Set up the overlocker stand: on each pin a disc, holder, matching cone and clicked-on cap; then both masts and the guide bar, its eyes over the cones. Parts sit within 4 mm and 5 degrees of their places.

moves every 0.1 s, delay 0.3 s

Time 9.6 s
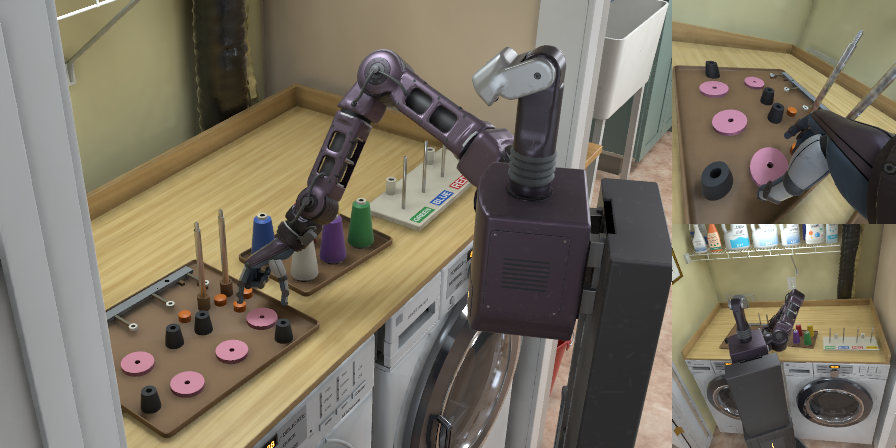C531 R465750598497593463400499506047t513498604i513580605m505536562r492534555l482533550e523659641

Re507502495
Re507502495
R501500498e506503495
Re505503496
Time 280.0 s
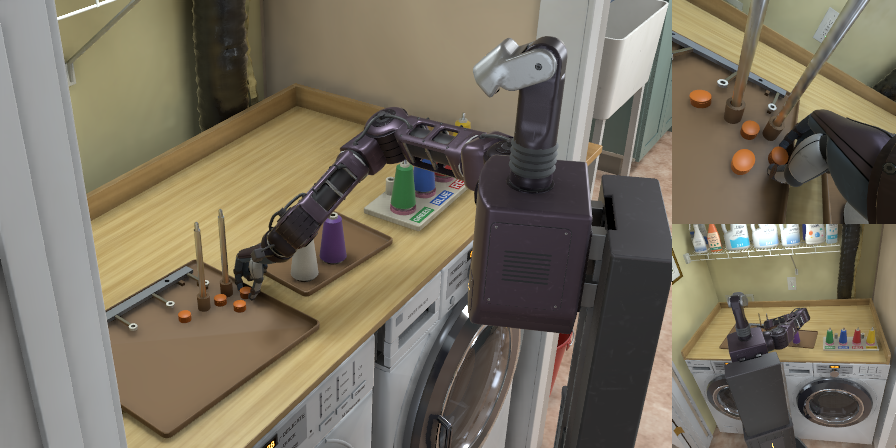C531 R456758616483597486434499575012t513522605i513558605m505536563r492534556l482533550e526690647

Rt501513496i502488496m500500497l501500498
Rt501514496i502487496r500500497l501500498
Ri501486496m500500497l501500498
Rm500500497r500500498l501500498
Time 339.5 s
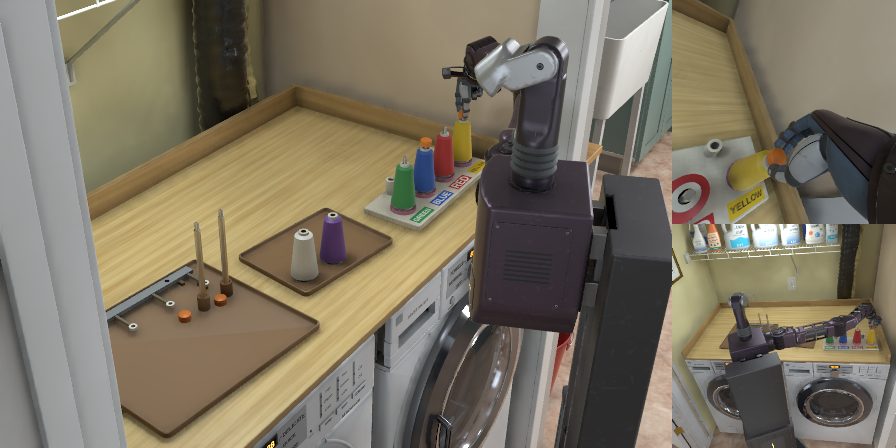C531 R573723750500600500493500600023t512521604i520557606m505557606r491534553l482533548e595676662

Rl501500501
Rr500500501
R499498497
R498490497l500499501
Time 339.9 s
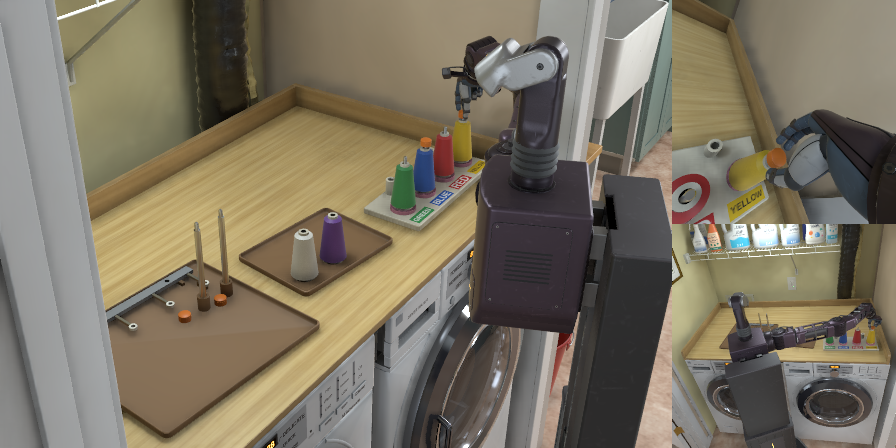C531 R573723750500600500493500600034t512516604i520563606m505563606r491534555l482533549e595676662

R496481497
R484480495500498500500
R470487491501495499500e495501502
R454494488502492499500e493504502
R443497485503490498500
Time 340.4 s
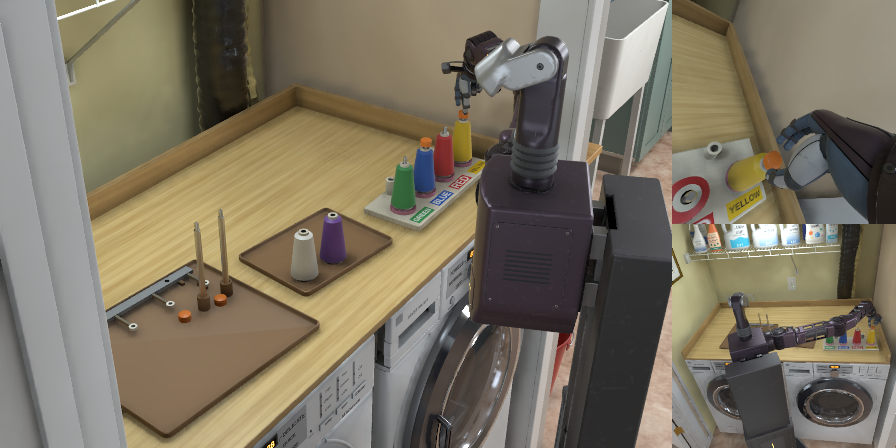C531 R572719749500600500493500600034t512516604i520563606m505563606r491534555l482533550e596676661

R437498483503488498500
R436499482503487498500
R437498481503486498500
R438498478503486498500
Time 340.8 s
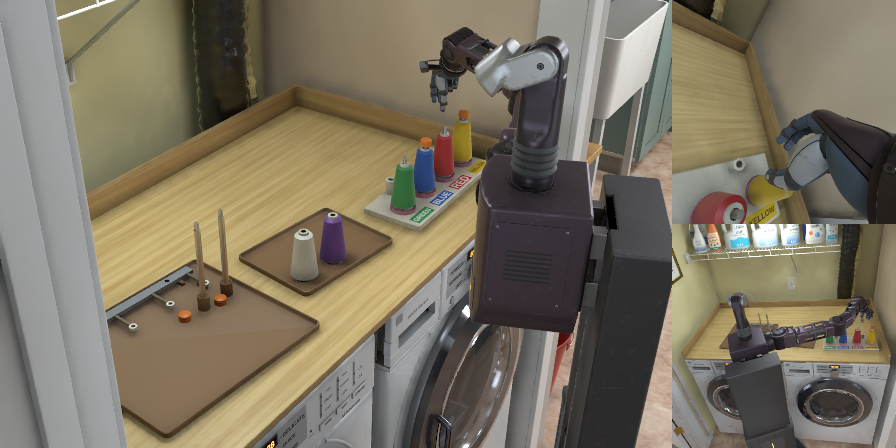C531 R552717745502600503480497598034t512516604i520563606m505563606r491534555l482532550e592676662

R440497475503486498500
R441496471503486499500
R443495468502488499500
R445494466502489499500
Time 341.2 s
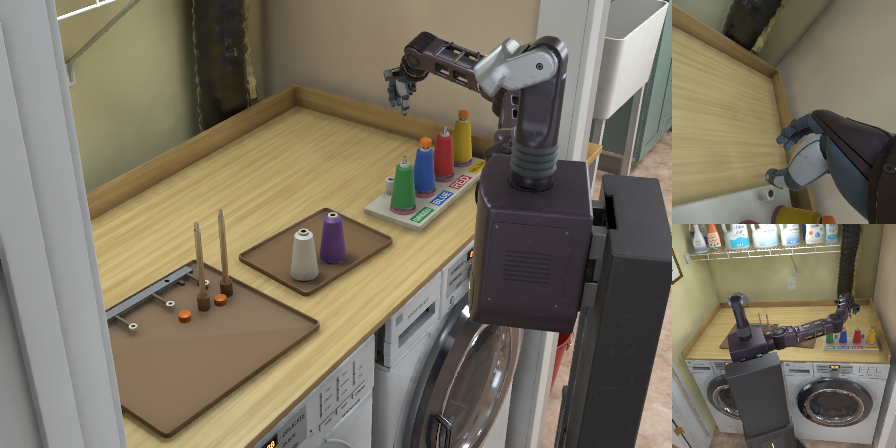C531 R532716738504600507465495594034t512516604i520563606m505563606r491534555l482532550e586677664

R447493463502491499500
R449492460502491499500
R452492457502491498500
R455491455502490498500
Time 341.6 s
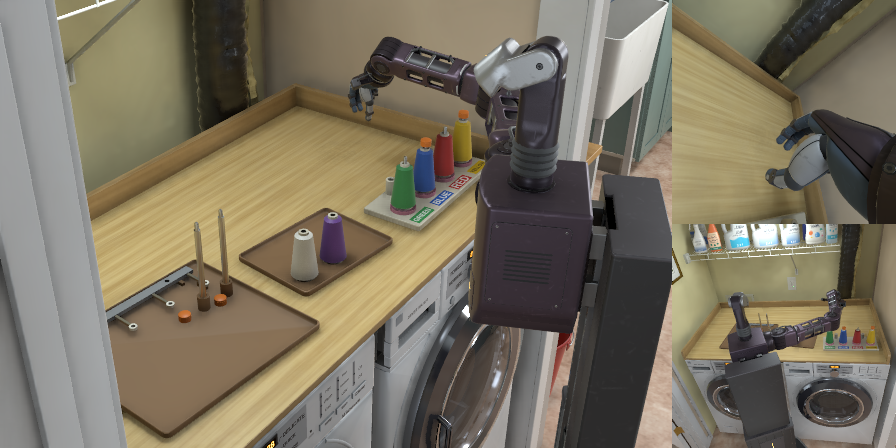C531 R509714725504599511450492586034t512516604i520563606m505563606r491534555l482532550e577678665

R458490452502490498500
R460489450502489499500
R462489447502489499500
R464489446502488498500
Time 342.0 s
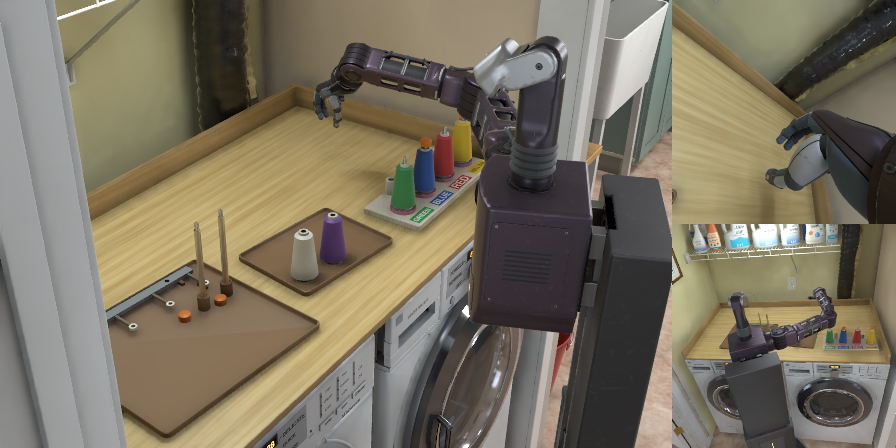C531 R491711709505599515440491579034t512516604i520563606m505563606r491534555l482532550e568679665

R465489445502488498500
R465489445502489498500
R466488445502490498500
R467488445501490498500
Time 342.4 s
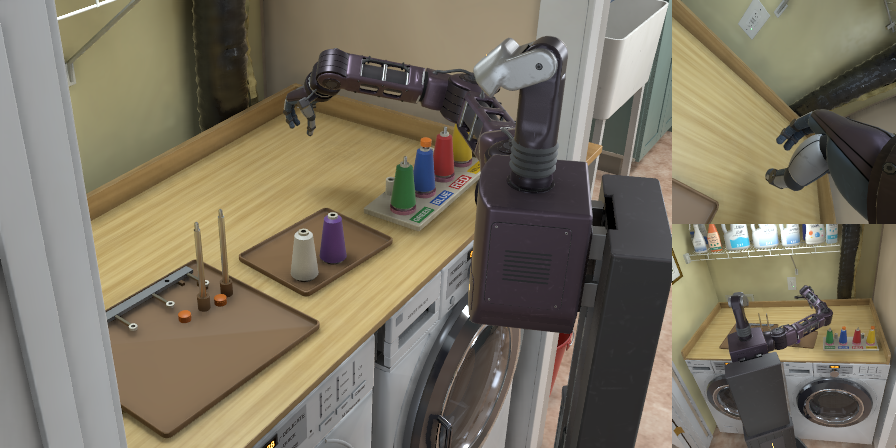C531 R478707690505598518428491569034t512516604i520563606m505563606r491534555l482532550e559679663

R467488445501491499500e470469489
R468488444501491499500e469467486
R470488444502492499500e468470483
R471488443501492499500e467473480
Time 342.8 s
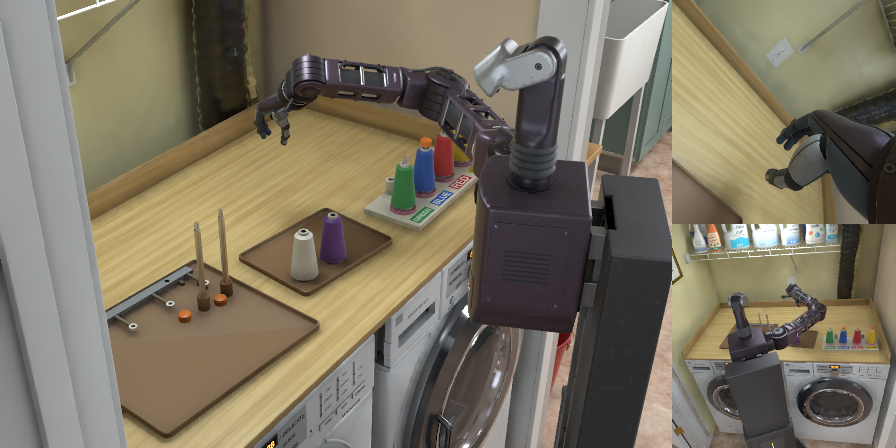C531 R465703669504598521420491559034t512516604i520563606m505563606r491534555l482532550e548673660

R471488443501492499500e468472477
R472488443500491499500e469468473
R473488442501490499500e471466469
R474488441501489500500e472465465
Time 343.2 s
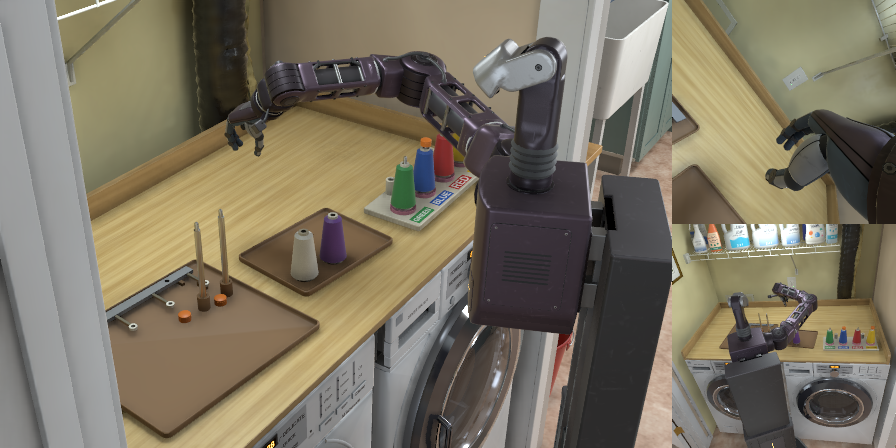C531 R453699649503597523414491550034t512516604i520563606m505563606r491534555l482532550e535662653

R474490441502488500500e473471464
R475494441501487499500e473482465
R476503442502485498500e473495468
R476512443502483499500e473505471
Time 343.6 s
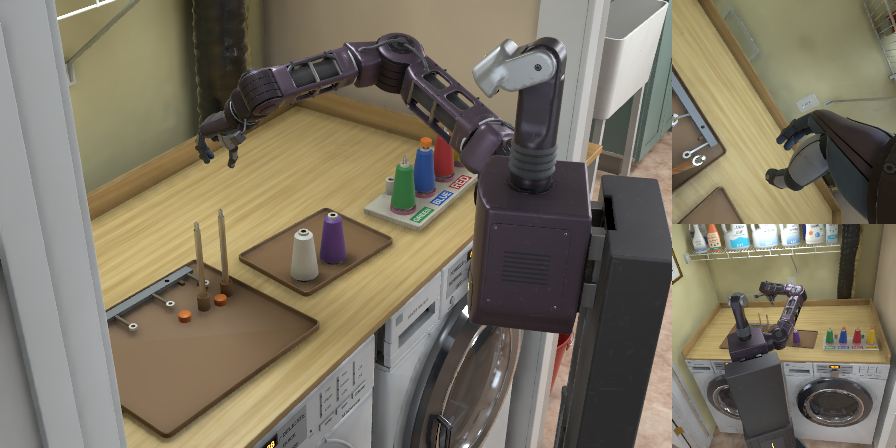C531 R443694627501597525408491538034t512516604i520563606m505563606r491534555l482532550e524649640

R478526448502481499500
R481537454502480499500
R486549466502481499500
R491556475502482499500
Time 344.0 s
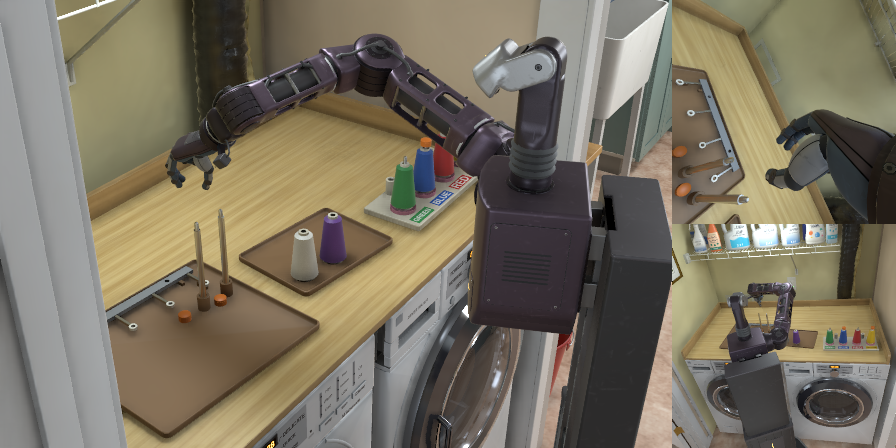C531 R434698607498596528402493517034t512516604i520563606m505563606r491534555l482532550e514650628

R495561485502485499500
R499562492501487499500
R501561496501490499500
R502559498501491499500e495533500
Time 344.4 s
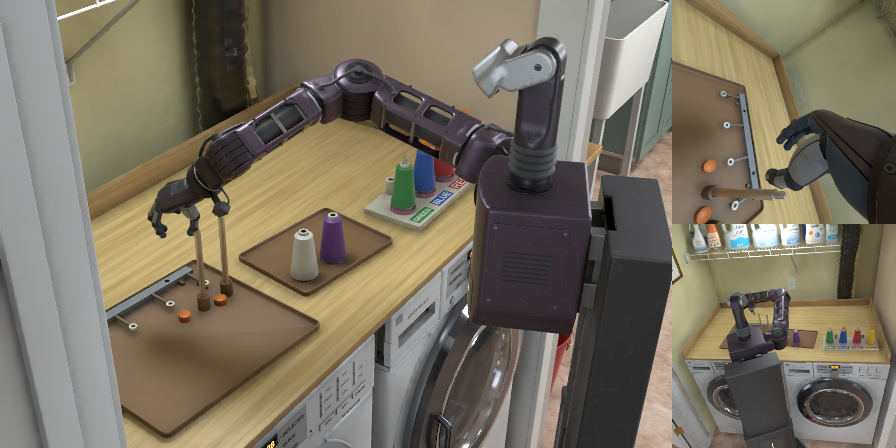C531 R429715597493595529400494496034t512516604i520563606m505563606r491534555l482532550e509658625

R501547498501494500500e497525498
R501535499500496500500
R501518499500498500500
hold
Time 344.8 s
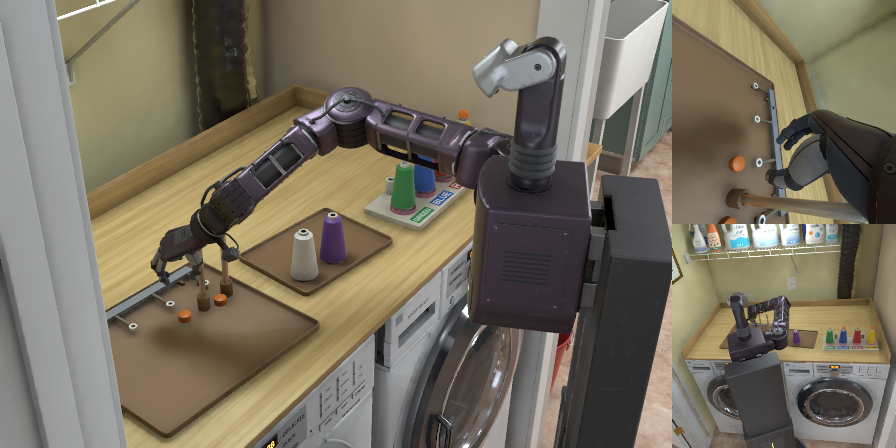C531 R429740596491595530402496482034t512516604i520563606m505563606r491534555l482532550e506673625

hold
hold
hold
hold
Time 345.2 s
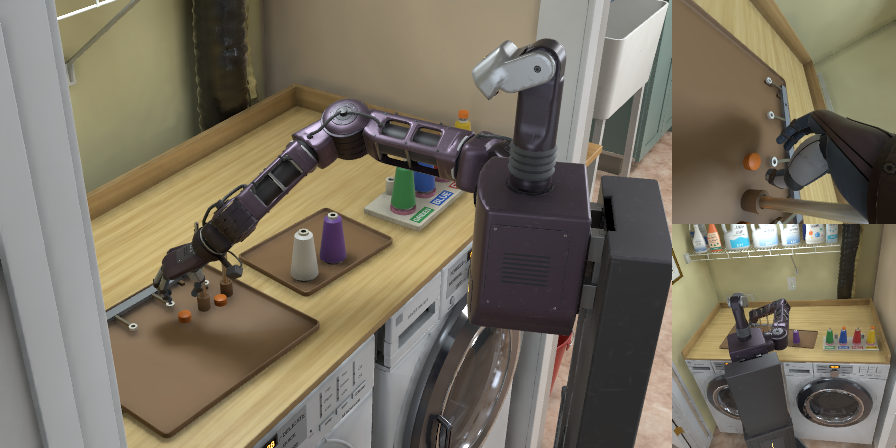C531 R429745596490595529402496481034t512516604i520563606m505563606r491534555l482532550e506676625

R501499499
R502499499
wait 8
R501509499
R501518499501499501500
R501526499
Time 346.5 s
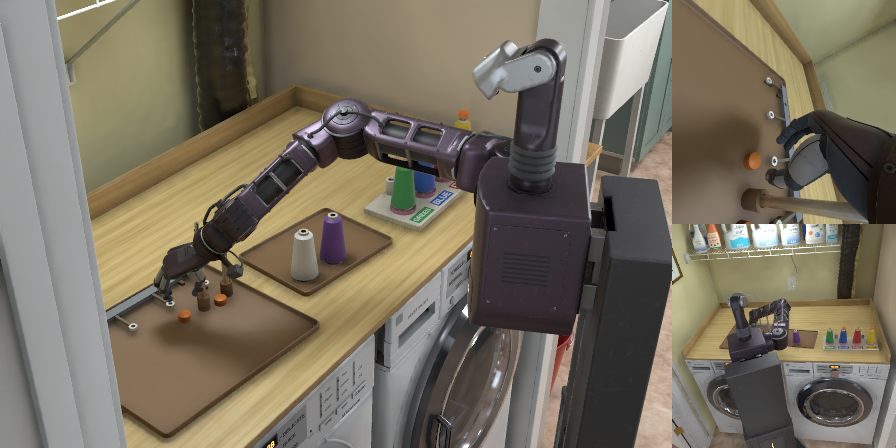C531 R429745596490595529402496481034t512516604i520563606m505563606r491534555l482532550e506676625

R500526499
R500522499
R501515499
R501508499
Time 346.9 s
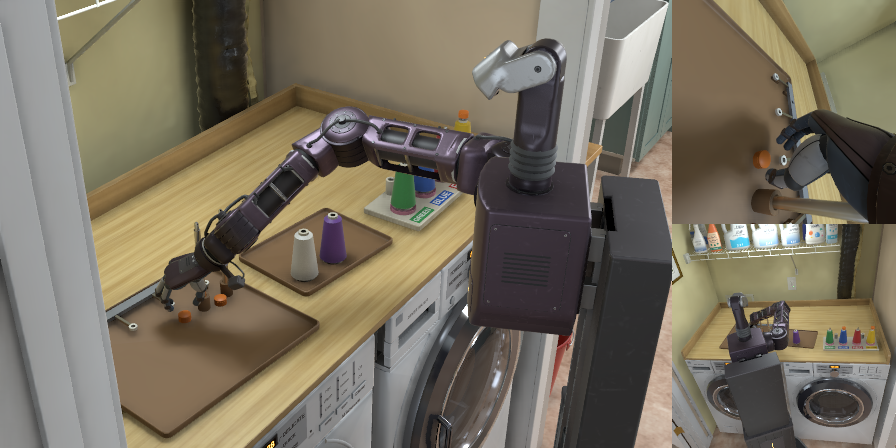C531 R429753596490595530402496480034t512516604i520563606m505563606r491534555l482532550e505682624

R501503499
hold
hold
R501500499i499500499
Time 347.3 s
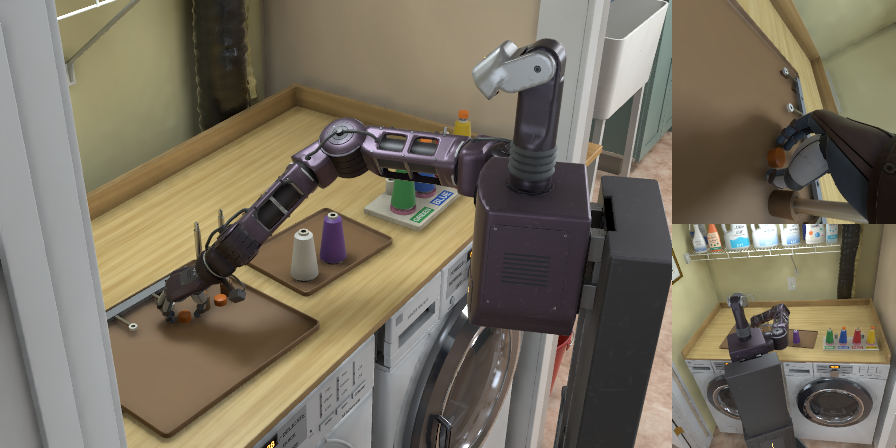C531 R429757596489595530402495480034t512516604i520563606m505563606r491534555l482532550e505685623

hold
R501501499
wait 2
Rt501504500i501496500m500494499
hold
Rt501504500i500497501m500495500
Rt500505500i500496500m500496500
Rt500504500i500496500m500496500
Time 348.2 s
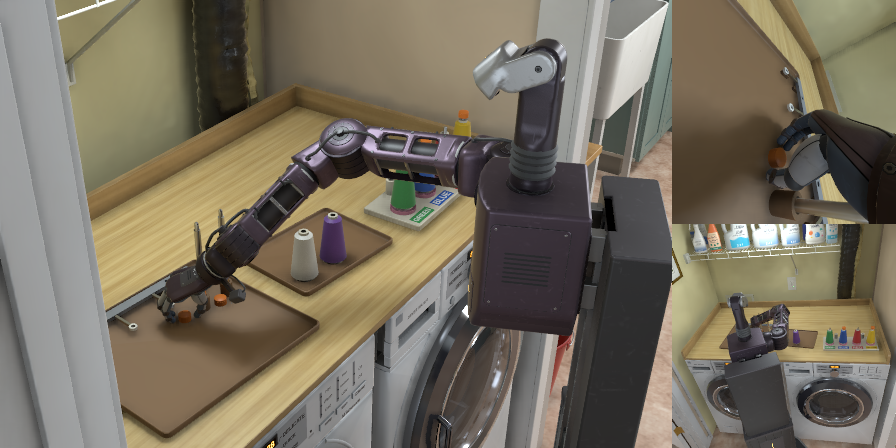C531 R429758596490595530402496480031t512517604i520561605m505560605r491534555l482532550e505685623

Rt500504500i500495500m500495500
Rt500504500m500495500
Rt500499500i500494500m500501500
Ri500493500
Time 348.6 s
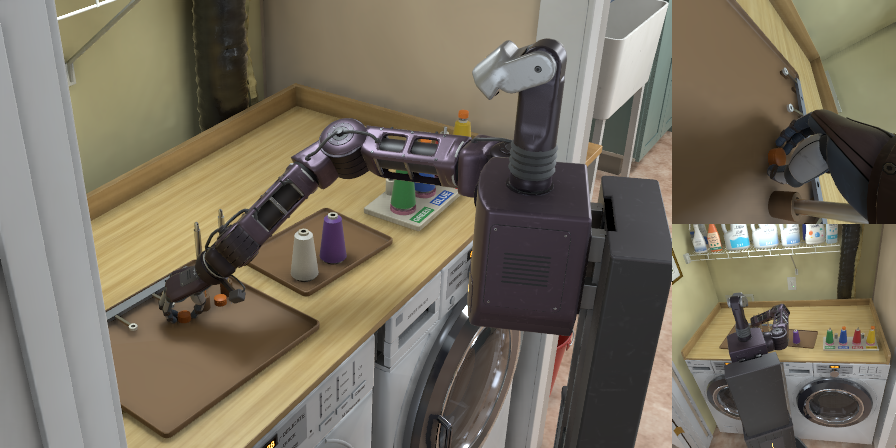C531 R429757596489595530402495480022t513522604i520559605m505555605r491534555l482532550e505685623

Ri500492499m500501499
Ri500491499
Ri499490499
Ri499490499
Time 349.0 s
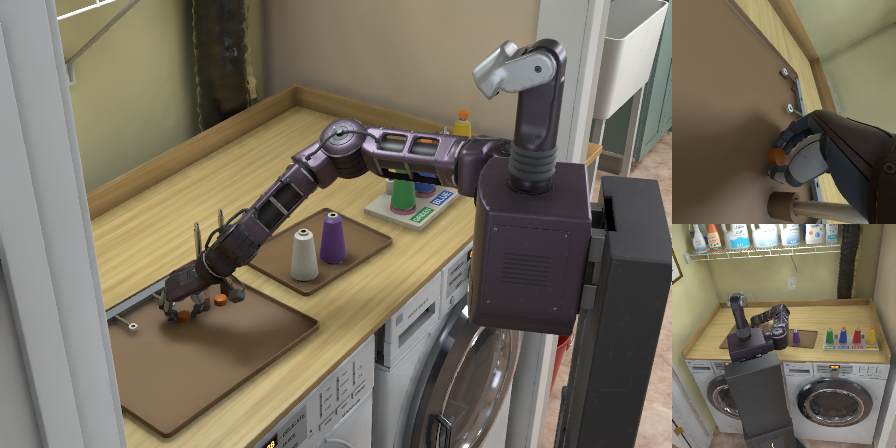C531 R429757596489595530402495480023t512521605i520557607m505555605r491534555l482532550e505685623

Ri499489498
Ri499488498
Rt500505499i499492498m500499500
R503503499500500499500t501511498i498491497m500496499r500500498l500501498
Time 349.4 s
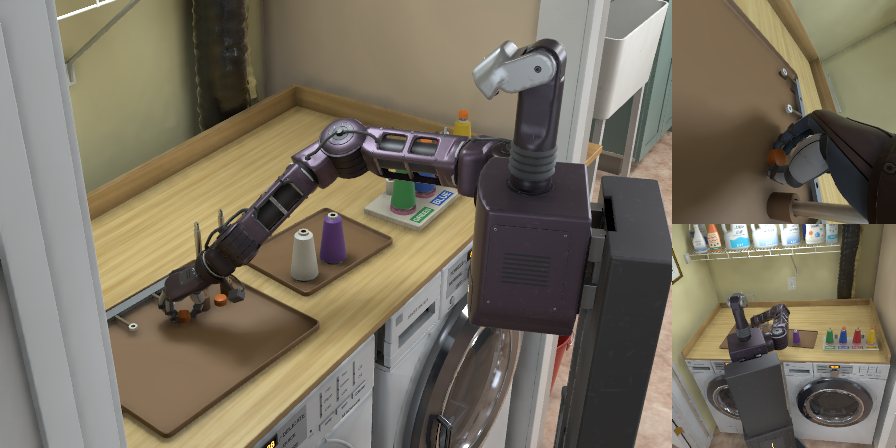C531 R429757596489595530402495480021t512520605i520552607m505555605r491534555l482532550e505685623

Rt502516496i498489495m500494498l501500498
Rt502515496i498487495m500494498r500500497l501500498
Ri498486495m499493497l501501498
Ri497487496r500500498l501500498
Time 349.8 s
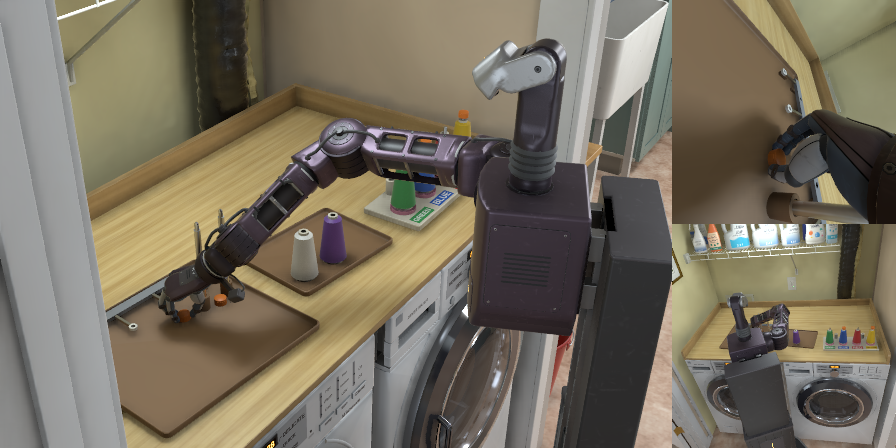C531 R429757596489595530402495480017t512523604i520551607m505554605r491534554l482533549e505685623

R503502499r500500498l500500498
Rt502514496m500494498r500500498l500500498
hold
Rr500500498l500501498
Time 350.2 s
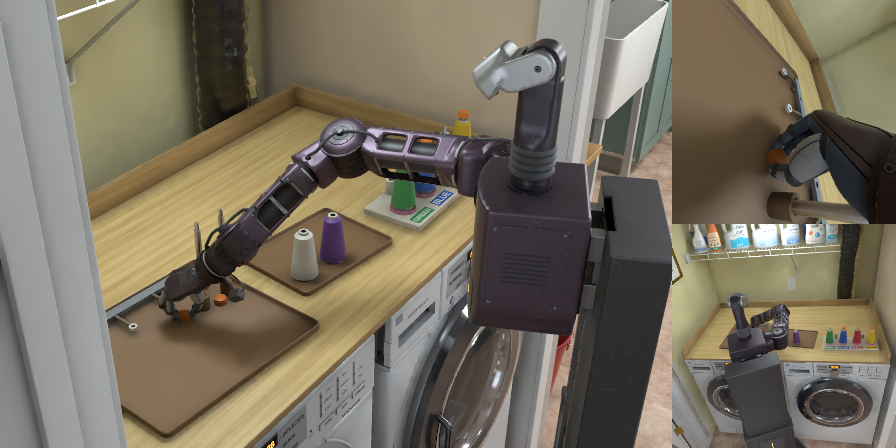C531 R429757596489595529402495480016t512524604i521551607m505553604r492534551l483533546e505685623

hold
R502499500e500494499
R502492500r500501498l500501499e500492501
R502479499e501483503
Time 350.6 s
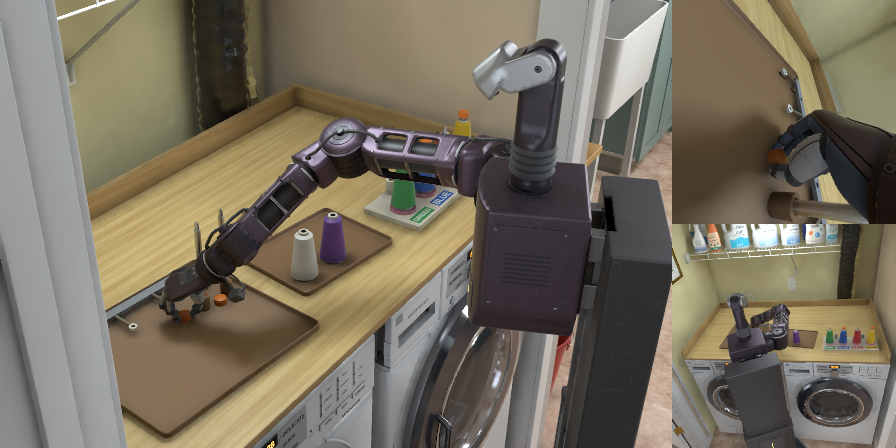C531 R429757596489595529402495480016t512524604i520551607m505554605r492534549l482534544e505685623

R501463498500501500500t501510498i498490497m500496499l500501499
R501449498500503500500r500501499
R501441499500504500500
R501437499500504500500t502512497i498491497m500497499r500501500e505462503
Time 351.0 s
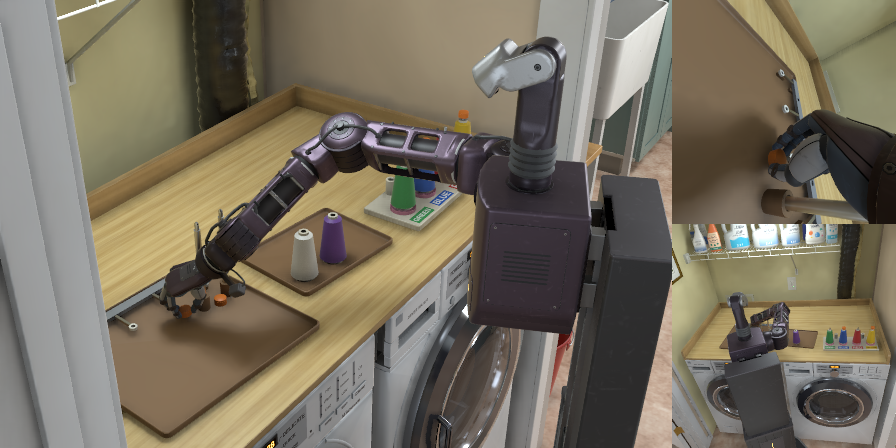C531 R429751596489595530402495480016t512523604i521550607m505553605r492535547l482535543e505679624

R500435499500504500500
R502436501501505500500
R504436505501507500500
R509440514500508500500e514468507
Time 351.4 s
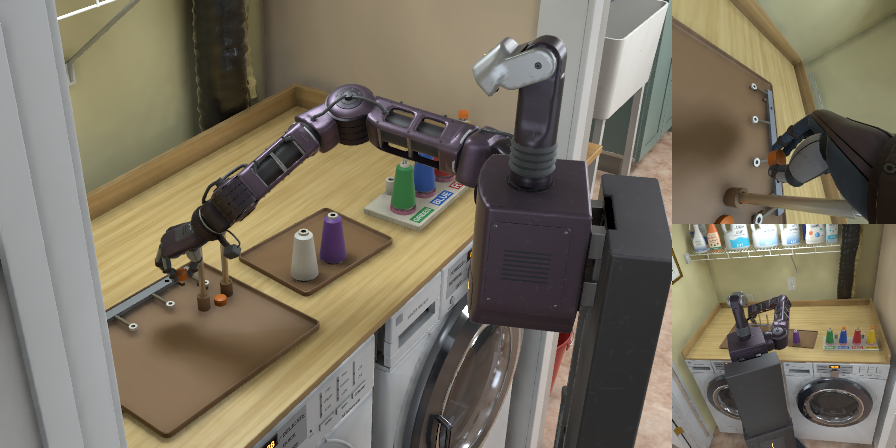C531 R429728596491595530401495485016t511522605i520549607m505553605r492536547l482535543e507666626

R516448525500509500500e520471514
R523463538500509500500e526479524
R528480547500509499500e530490531
R531497552500508499500t504514496m500496498e532500536
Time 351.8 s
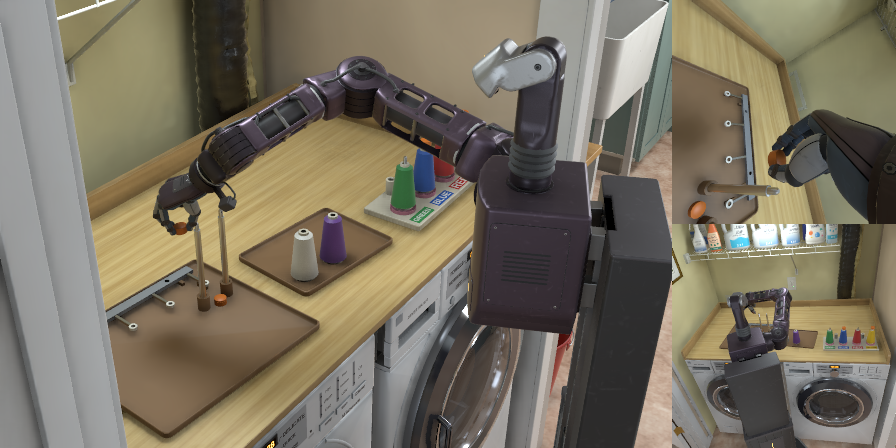C531 R432706601494595531400495495016t511522605i520549607m505553605r492536547l482535543e513654629

R532509553500507499500t503512497i498492497m500497499e533507536
R531515551500506500500t503512497e535511535
R531517550500506500500i498491497e536513532
R532517551501505500500e538516531
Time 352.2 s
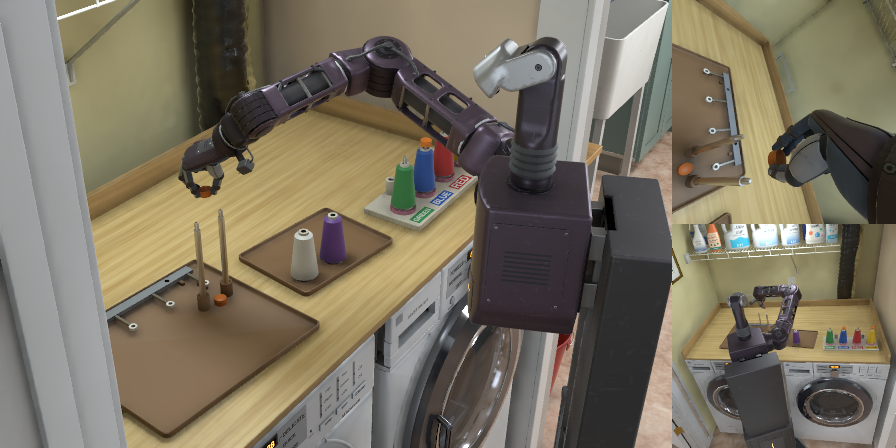C531 R443703620497595531400496505016t512522605i521549607m505553605r492536547l482535543e524653641

R533516551501504500500e539516528
R535514550500505500500e541515525
R536511550500506500500
R537509550500509500500
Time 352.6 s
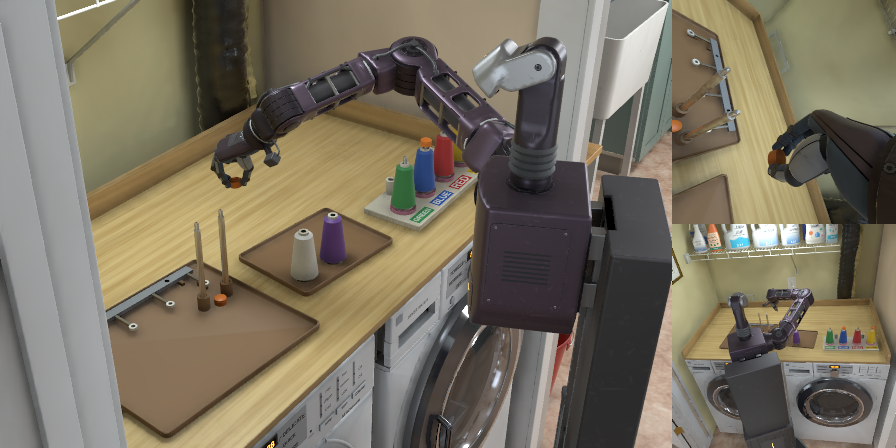C531 R454709640499595531401495512016t512522605i521549607m505553605r492536547l482535543e538658653

R538507549500511499500
R539505549501513499500
R540502548501514500500
R541501547501515500500
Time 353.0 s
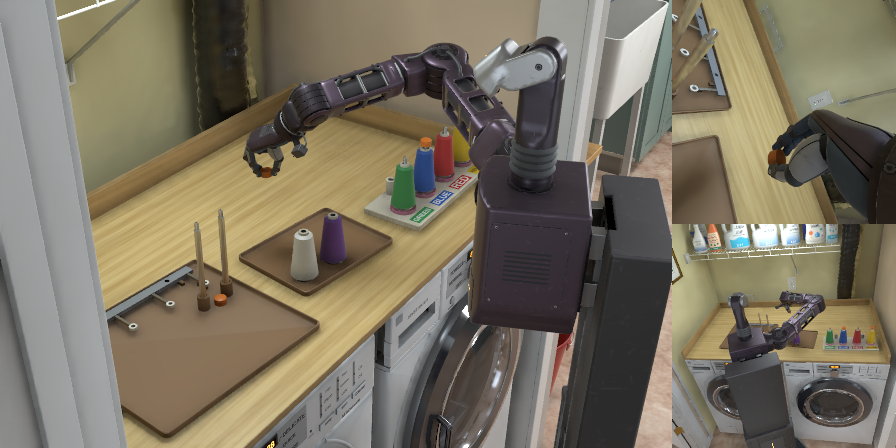C531 R468713659502595531403495522016t512522605i521549607m505553605r492536547l482535543e554664661

R542501546500515500500t502513496i498490496m500496498
R543501545500515500500t502515496i498489496m500495498
R544501544500515500500t502512497i498491497m500497499
R547502543500514499500t503513497i498491497m500496499
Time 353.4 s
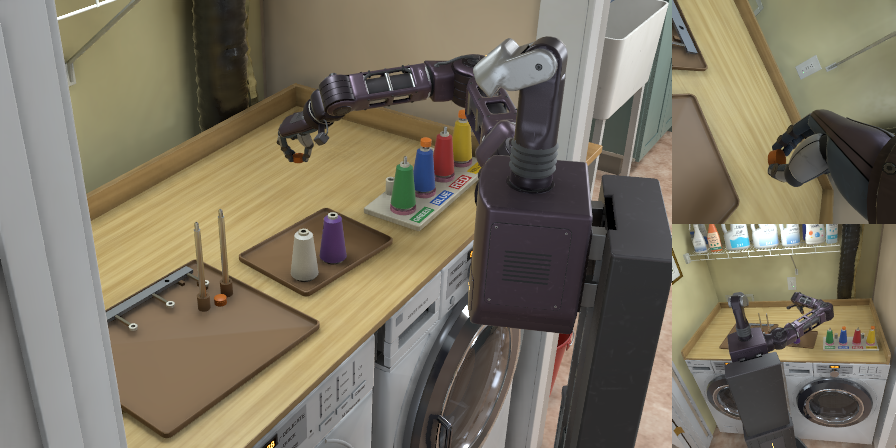C531 R483714678508595530408495539016t512523604i521549607m505553605r492536547l482535543e568671664

R548502541501513499500t503512497m500497499
R548502539501512499500
R549502538501511500500t502514496i497490496m500496498
R551502537500511500500t502516496i497489496m500495498
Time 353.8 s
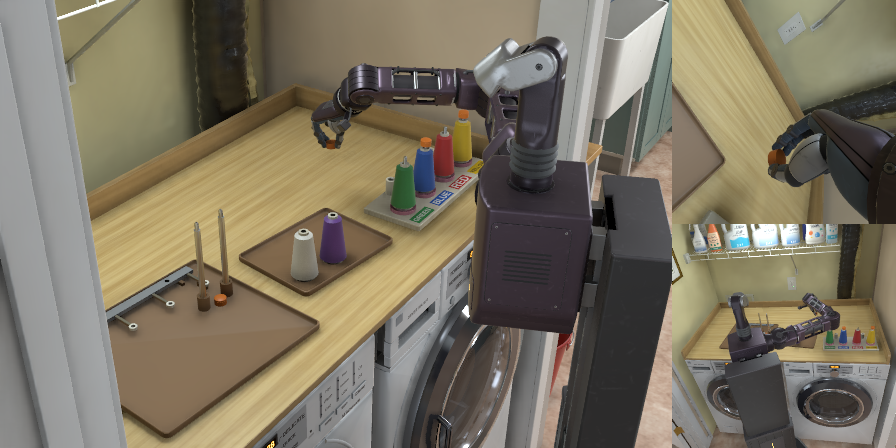C531 R500715694513595528417496555016t512522604i521549606m505553605r492536547l482535543e581679664

R552502535500513500500t502516495
R553502534500515500500t503516495
R554503532500516499500e524505492
R554503530501516499500e523500492
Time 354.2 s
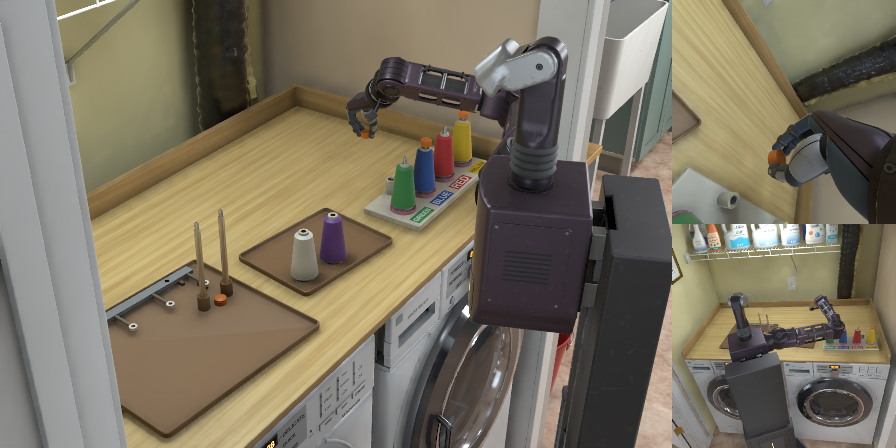C531 R519716709517595525426496567016t512523604i521549606m506553605r492536547l482535543e593685662

R556503529501516499500e523494492
R555502527501515500500e521495492
R554503525500514500500
R547502520500511500500
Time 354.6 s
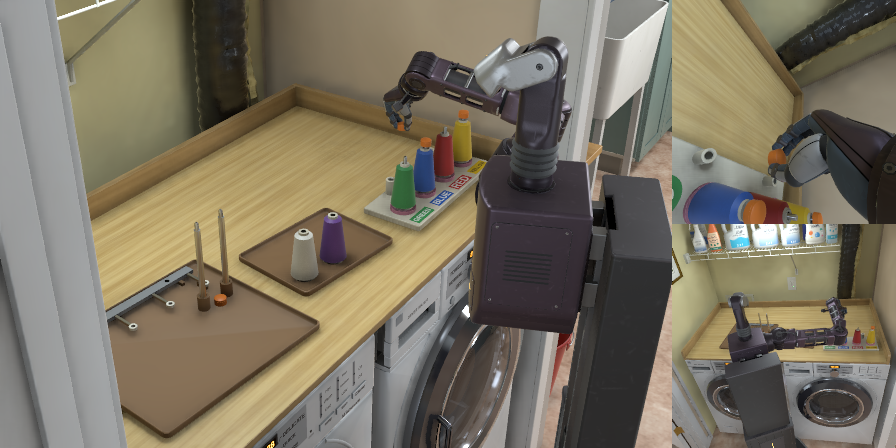C531 R540717721522595521441496581016t512523604i521549606m506553605r492536547l482535543e602686659

R536502515500508500500
R521501509
R509500504501502499500t502511497i498491497m500497498
hold
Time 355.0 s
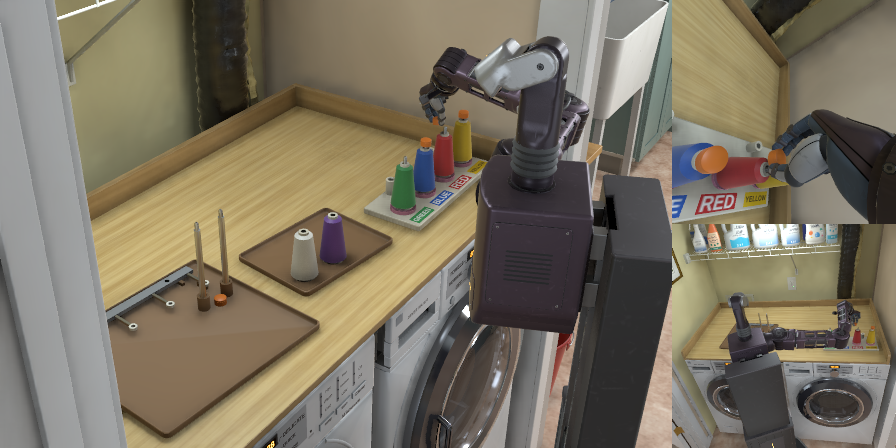C531 R558718729525595517454496589016t512523604i521549606m506553605r492536547l482535543e608686656

hold
R498500498m499496499
hold
hold
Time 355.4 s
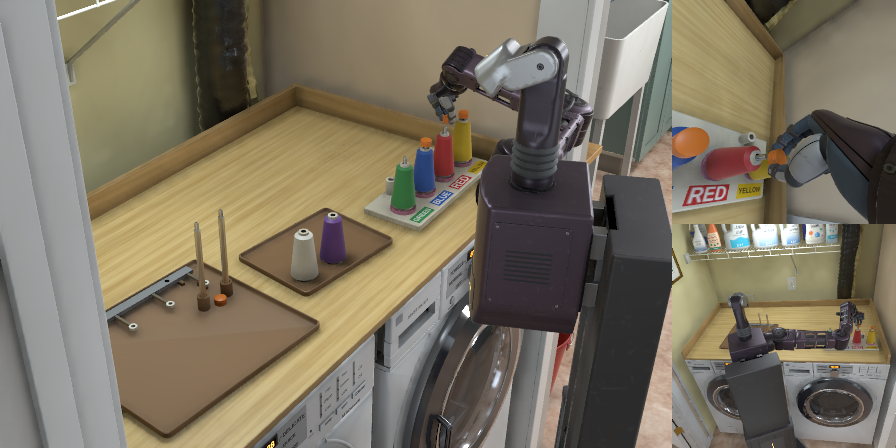C531 R561718731526595518456495589016t512523604i521549606m506553604r492536547l482535543e609686656

hold
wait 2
R499499499498500502500
R498500499495500504500
R498500500493500505500
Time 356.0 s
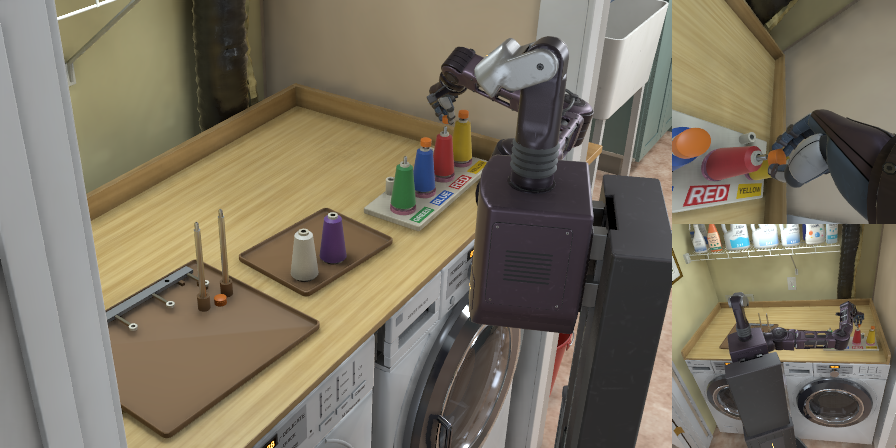C531 R561719731526595518456495589016t512523604i521549606m505553604r492536547l482535543e609686656

R498500500492500506500
R499500500492500506500
R499500500494500505500
hold
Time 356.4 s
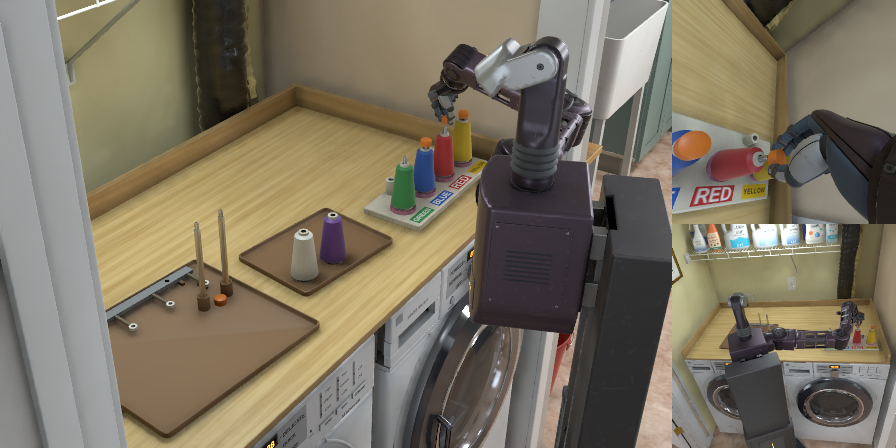C531 R560719731521597511456499590016t512523604i521549606m505553604r492536547l482535543e608686656

hold
hold
hold
hold
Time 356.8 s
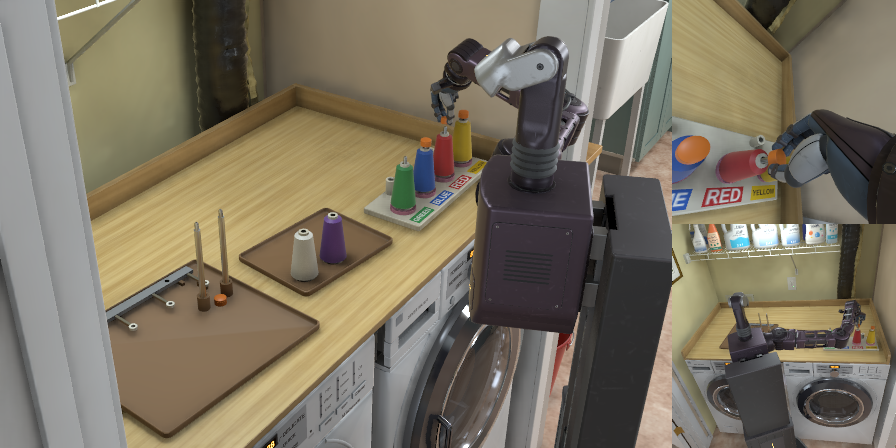C531 R560719731516599505456503590016t512523604i521549606m505553604r492536547l482535543e607686657

R498500498
hold
R498499498
R498499499
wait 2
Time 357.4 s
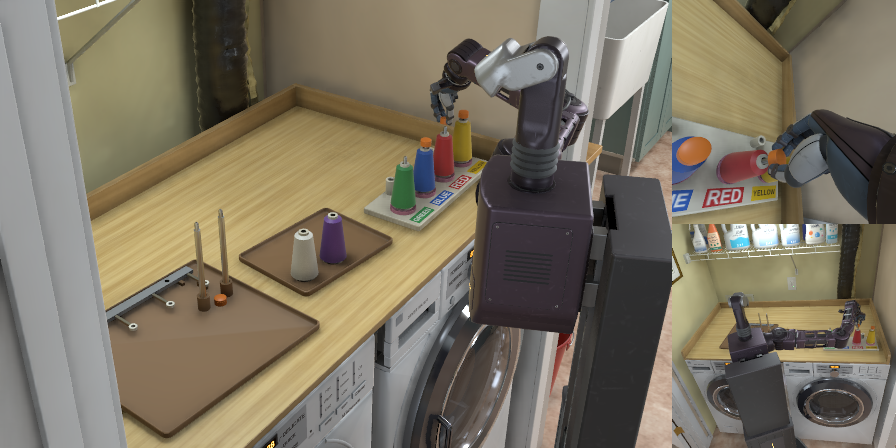C531 R560719731516599505456503590016t512523604i521549606m505553604r492536547l482535543e607686657

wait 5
R500499499498500503500
R501499499496500506500
R502499500493500509500
R502499500492500512500
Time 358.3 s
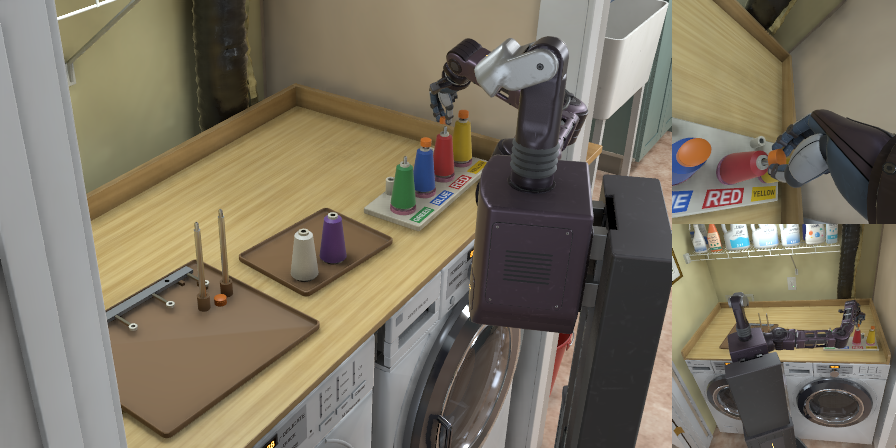C531 R560719731516599505456503590016t512523604i521549606m505553604r492536547l482535543e606686657

R502499501490500514500
R503500501490500515500
R503500500489500515500
R503500500489500516500
